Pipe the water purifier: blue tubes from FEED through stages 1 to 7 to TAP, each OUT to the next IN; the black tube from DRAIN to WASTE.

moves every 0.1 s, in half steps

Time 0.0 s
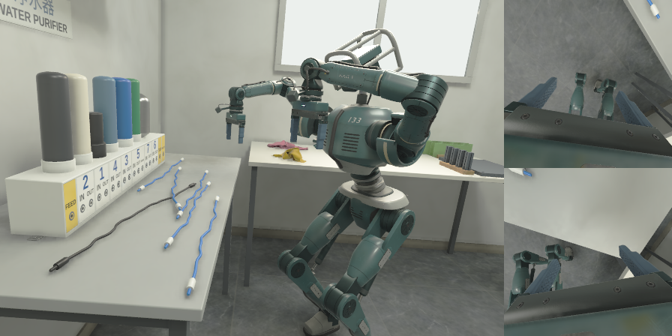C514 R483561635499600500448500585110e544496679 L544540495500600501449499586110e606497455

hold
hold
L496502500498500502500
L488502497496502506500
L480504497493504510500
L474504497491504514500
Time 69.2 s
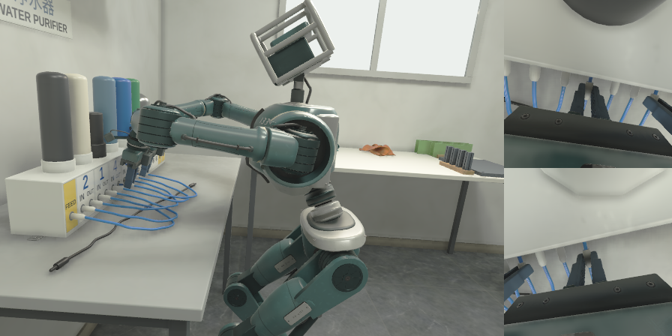C514 R409580531473596493502508600012e466520596 L409582496476597505503495600012e453523425

R484502501 L484500501
R484502499 L482500499
R486502499498500502500 L484504501
hold
hold
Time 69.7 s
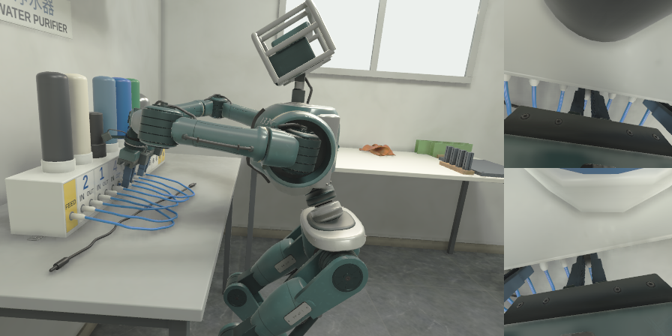C514 R407580531472596493501508600012e466521595 L407582496476597504503496600012e453523426

hold
R482504499500500504500 L482504501502500504500
R472504500 L470504500502500506500
R466504500500500504500 L462504502
R460506500500500506500 L456506502502500508500
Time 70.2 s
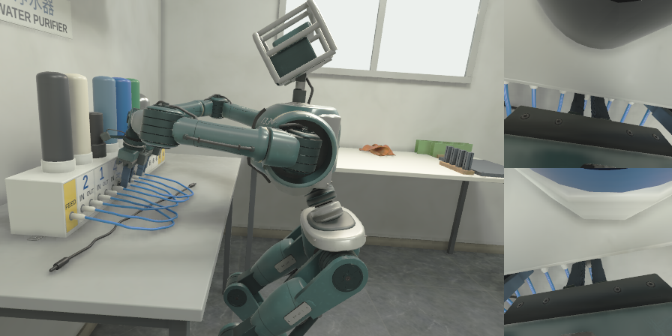C514 R406580531473596493501508600012e465521594 L406582496476597504503496600012e453524427

R460506500 L456506502
hold
hold
hold
R486502499498500504500 L486502501504502500500
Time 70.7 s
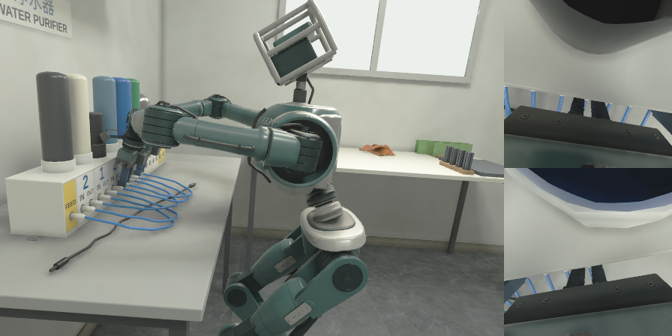C514 R405580531473596494501507600012e465521593 L405582496474597503503497600012e453524428

R502500500498500502500 L504500500504502496500
R506500500498500500500 L508500500
hold
hold
R498502500500500498500 L488500501502500498500
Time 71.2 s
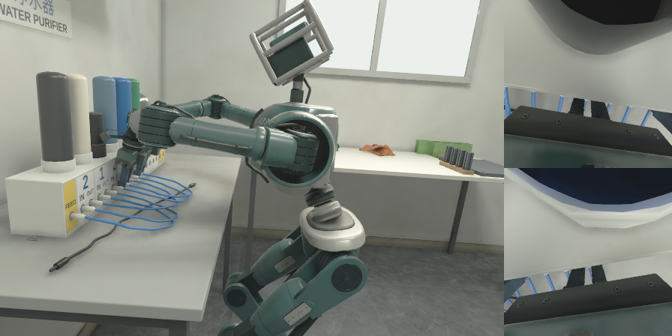C514 R405580531473596493501508600012e465521594 L405582496474596504503497600012e453523427

R496504500500500496500e496496494 L474498503502500500500
R494504500e496496494 L466498502502500502500
R494506498e496496494 L460500502504502504500
L460500502504502506500
hold
